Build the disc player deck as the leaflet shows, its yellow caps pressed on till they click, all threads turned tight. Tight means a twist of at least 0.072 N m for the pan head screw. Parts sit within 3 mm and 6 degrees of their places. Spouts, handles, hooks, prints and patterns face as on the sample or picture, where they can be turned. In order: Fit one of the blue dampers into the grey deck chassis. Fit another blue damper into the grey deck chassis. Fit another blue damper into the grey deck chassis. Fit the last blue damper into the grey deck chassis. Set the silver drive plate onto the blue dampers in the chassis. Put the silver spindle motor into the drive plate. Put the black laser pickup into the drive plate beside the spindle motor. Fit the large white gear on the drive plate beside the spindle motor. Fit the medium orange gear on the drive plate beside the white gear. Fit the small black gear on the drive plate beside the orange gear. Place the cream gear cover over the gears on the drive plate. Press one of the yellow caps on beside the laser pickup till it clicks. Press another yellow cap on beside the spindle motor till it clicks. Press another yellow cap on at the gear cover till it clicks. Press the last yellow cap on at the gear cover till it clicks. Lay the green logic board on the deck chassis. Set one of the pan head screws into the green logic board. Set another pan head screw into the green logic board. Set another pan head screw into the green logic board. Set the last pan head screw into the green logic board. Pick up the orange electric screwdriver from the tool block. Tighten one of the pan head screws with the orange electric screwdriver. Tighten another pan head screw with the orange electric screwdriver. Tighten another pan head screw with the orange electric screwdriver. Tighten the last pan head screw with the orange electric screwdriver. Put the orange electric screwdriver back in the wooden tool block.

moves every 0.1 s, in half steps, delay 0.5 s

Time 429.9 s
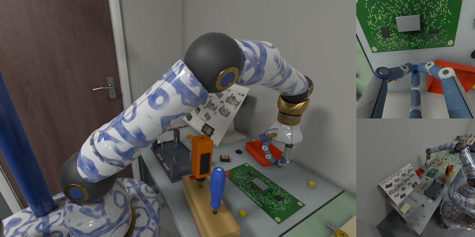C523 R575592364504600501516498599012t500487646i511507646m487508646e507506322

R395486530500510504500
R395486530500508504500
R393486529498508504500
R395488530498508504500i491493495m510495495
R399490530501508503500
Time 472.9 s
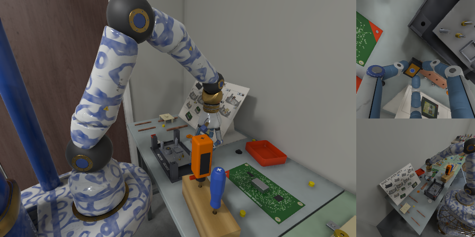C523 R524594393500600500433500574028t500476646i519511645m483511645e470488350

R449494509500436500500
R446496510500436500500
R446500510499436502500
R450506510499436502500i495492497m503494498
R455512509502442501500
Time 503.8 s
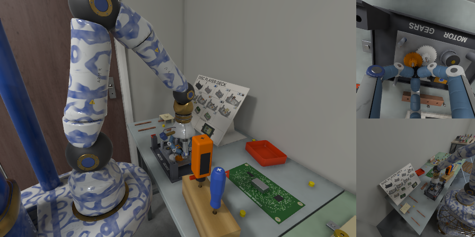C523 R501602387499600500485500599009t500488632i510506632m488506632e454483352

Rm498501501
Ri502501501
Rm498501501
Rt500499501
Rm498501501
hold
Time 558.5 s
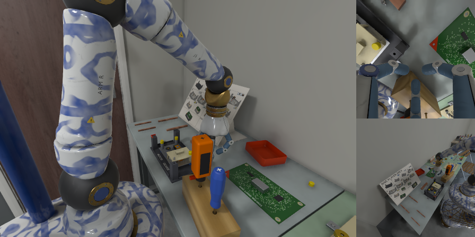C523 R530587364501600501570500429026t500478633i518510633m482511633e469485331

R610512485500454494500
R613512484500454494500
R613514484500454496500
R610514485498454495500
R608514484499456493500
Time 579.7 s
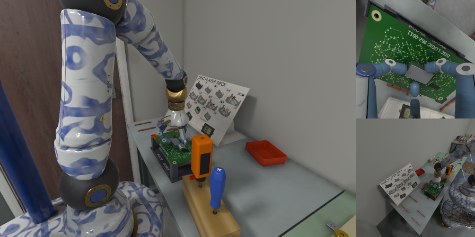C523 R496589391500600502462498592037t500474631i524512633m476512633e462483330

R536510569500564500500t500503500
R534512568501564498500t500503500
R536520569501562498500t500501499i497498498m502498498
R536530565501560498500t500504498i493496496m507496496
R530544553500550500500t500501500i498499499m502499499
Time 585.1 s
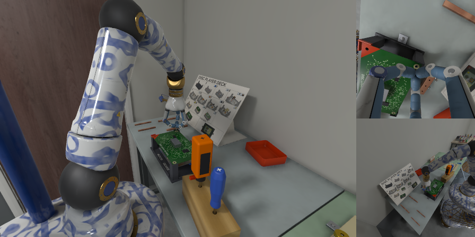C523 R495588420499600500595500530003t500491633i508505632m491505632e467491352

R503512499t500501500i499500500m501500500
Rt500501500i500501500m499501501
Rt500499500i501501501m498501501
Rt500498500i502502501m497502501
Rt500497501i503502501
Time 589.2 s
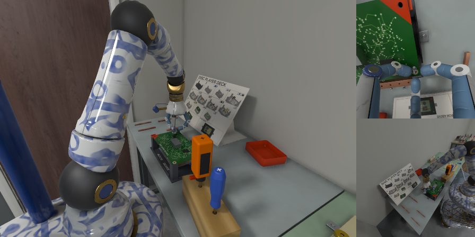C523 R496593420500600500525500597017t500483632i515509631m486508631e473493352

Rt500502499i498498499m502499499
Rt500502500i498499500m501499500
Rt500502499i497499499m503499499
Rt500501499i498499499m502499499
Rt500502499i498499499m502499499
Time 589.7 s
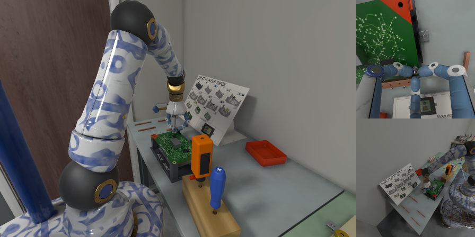C523 R496593420500600500526500597011t500486633i512507632m488507632e473493352

hold
Rt500501500
Ri499499500m501499500
hold
hold
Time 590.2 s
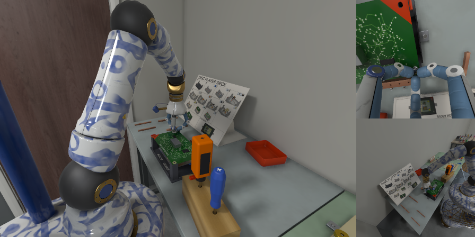C523 R496593420500600500526500597006t500488631i510506631m491505631e473493352

Rt500499500i501501500m499501500
Rt500497501i504502501m496502501
Rt500495501i505503501m495503501
hold
Ri503502501m497502501
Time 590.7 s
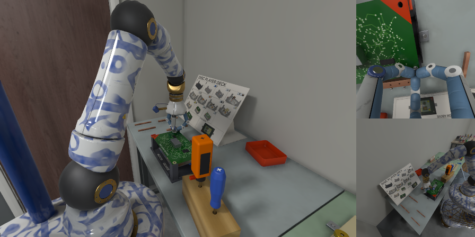C523 R496593420500600500526500597003t500489631i508505631m492504631e473493352

hold
hold
hold
R497498497494500493500t500495500i504502500m496502500
R494496493489500489500
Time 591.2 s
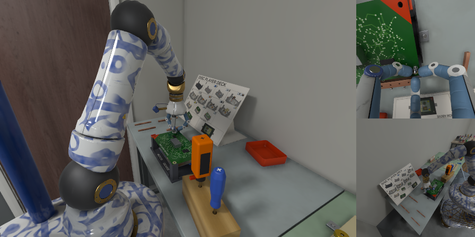C523 R496593420500600500526500597015t500484632i514508632m486508632e473493352

R492498492488500486500m497502500
R495500491489500489500
R499502491
R501502492
R504502491498500499500
R504500491
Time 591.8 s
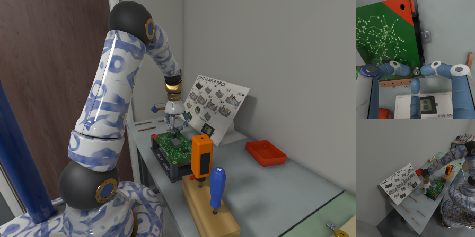C523 R495593419506600495526504597024t500480632i517510633m483510633e470493353

R505500493
R505500493
R502498494
R502496496
R498488499
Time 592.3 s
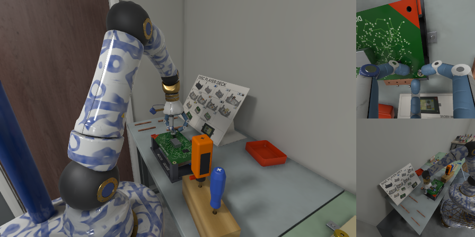C523 R495593417509599491526506596024t500479632i518510632m482510633e470492353

R497480501502504501500
R493476501508518506500
R491478501513534510500
R491486501513536510500
R493494501510530508500
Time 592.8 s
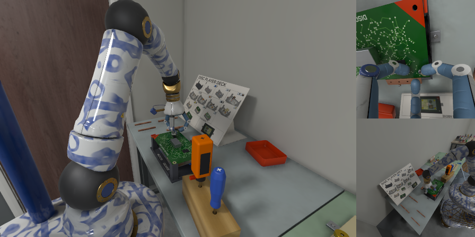C523 R496592416509599491526506596024t500479632i518510632m482510633e469492352

R496498500506516507500
hold
R498500499500500500500
hold
R500498500
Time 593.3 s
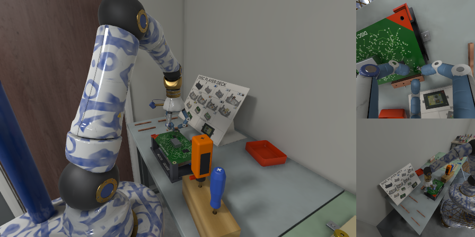C523 R494588416501600499548500588025t500479632i518510632m482510633e468490348

R500500500t500503500i498499500m502499500
R500508500497506503500i498499499m503498499
R500518500493510506500i498499500m502499500
R502522501493510506500t500501499i498499499m502499499
R500524500495508502500t500501499i497499499m502499499
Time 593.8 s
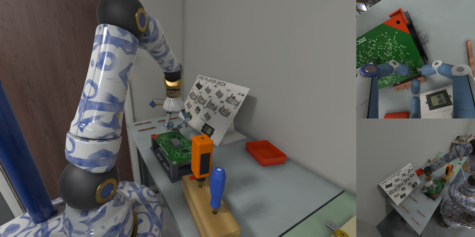C523 R493588416500600500550500587025t500479632i518510632m482510633e468489347

R500520500497504501500t500500499i499500500m501499500
R500516500t500501500i498499499m502499499
Rt500500501i501500501m499501501
Rm499501501
Rt500502501i499499501m501500501
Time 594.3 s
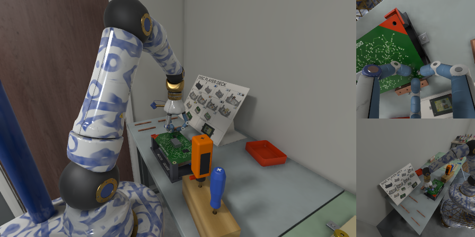C523 R493592416497600496555505583018t500483632i515509632m485508632e470492351

Rt500505501i497498501m503498501
Rt500505500
Rt500500499i499500500m501500500
Rt500502498i497498498m503498498
Rt500502499
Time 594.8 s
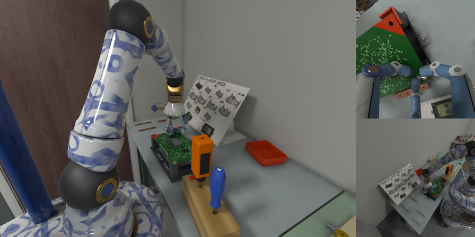C523 R493594416497600495556506583016t500483632i514508632m486508632e471492352

Rm502499499
hold
hold
hold
hold
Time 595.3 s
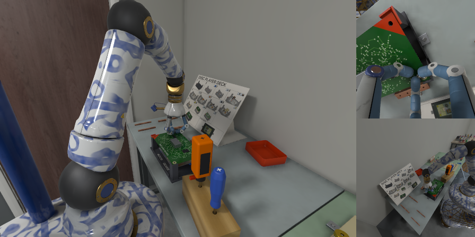C523 R493594416497600495556506583008t500488631i511506631m489506631e471492352

hold
R500496500
R500490500
R500482500
R501476498
R501476498
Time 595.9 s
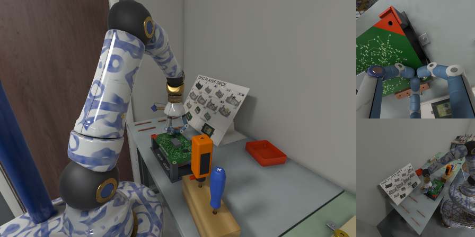C523 R493594416497600495556506583007t500489631i511505631m489505631e471492352

R500478500
R500486500
hold
hold
hold
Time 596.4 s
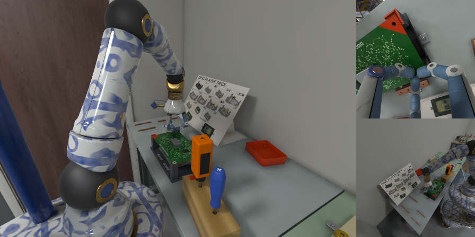C523 R493590416497600495556506583007t500489631i511505631m489505631e470491350

R504488500500494500500
R511476500500486500500
R528476501502468501500
R542480502504450500500
R553484502504440500500
R553484502504436500500
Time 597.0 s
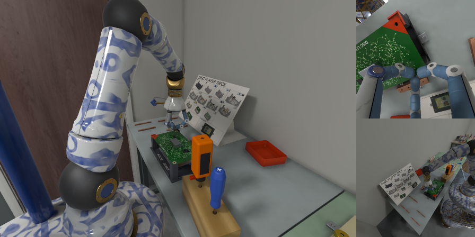C523 R494587416497600495554506584007t500489631i511505631m489505631e470491350

R555486503504436500500
R556488501504436500500
R554490501503436499500e534512497
R549494503503440497500e534512497
R538502503503456499500
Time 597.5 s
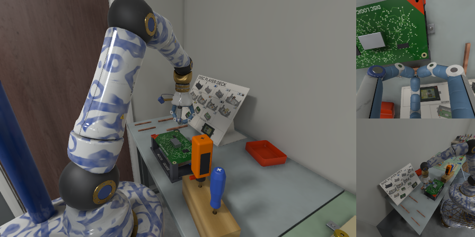C523 R504582417498600497514503599007t500489631i511505631m489505631e474492349

R523508501503472499500
R511508500
R503504499501496498500
hold
hold
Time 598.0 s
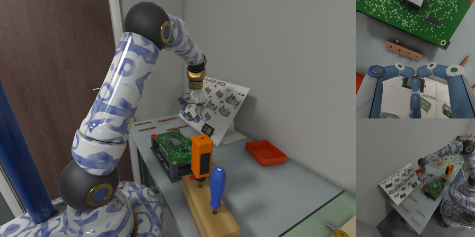C523 R517580418499600499463500593007t500489631i511505631m489505631e482494348

R499500502493500497500
R499502502483500493500
R498506504475500487500
R498508504469500485500
R498508504468500484500
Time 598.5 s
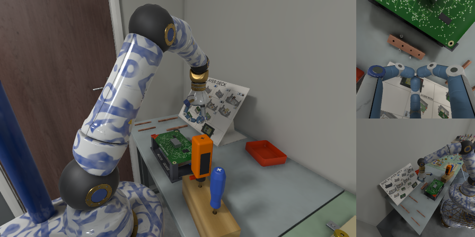C523 R518581417500600500457500590007t500489631i511505631m489505631e483495348

R497510503468500484500
R497510501468500484500
R498510504468500484500
R498512504468500484500
R497514503468500484500
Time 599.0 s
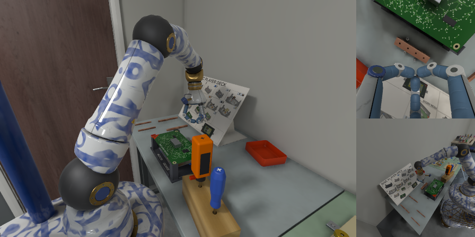C523 R518583418510597478458524588007t500489631i511505631m489505631e482500359

R497518501468500484500
R499520502468500484500
R499524502468500484500
R499530502468500484500
R499536502475500487500
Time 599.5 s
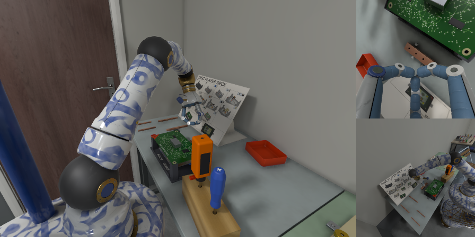C523 R518585418522585452464553577007t500489631i511505631m489505631e481511373

R499540502484500491500
R500540500
R500534500
R501520498
hold
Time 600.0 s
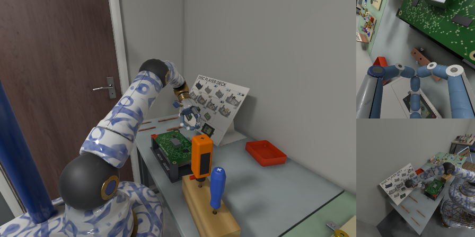C523 R518591418532565431472576559007t500489631i511505631m489505631e478526386

hold
R500498500
hold
hold
R500508500
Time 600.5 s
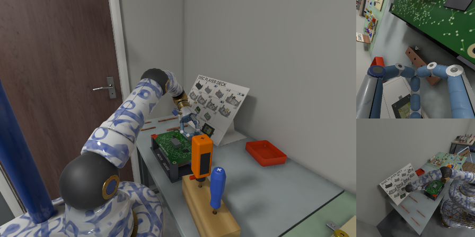C523 R518598417533562429474578557007t500489631i511505631m489505631e478531388

R500516500
R500518500
R500516500
R500514500
R500512500
R500510500
R500508500
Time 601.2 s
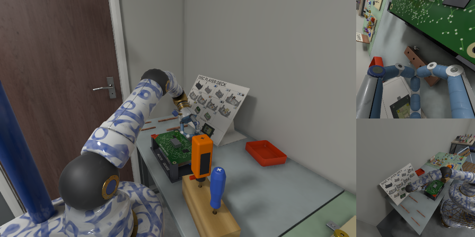C523 R518600418533562429474578557007t500489631i511505631m489505631e478532389

R499506502
R498506504
R498504506
R498504506
Rt500498500i500501500m500501500
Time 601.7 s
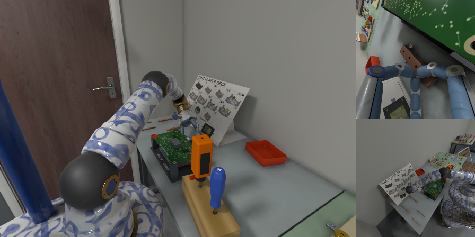C523 R518604418533562429474578557007t500489631i511505631m489505631e478534390

Rt500495501i503503501m497502501
Rt500493501i505504501m495503501
Rm495503501
R500500500i504503501m496503501
Rm497503501
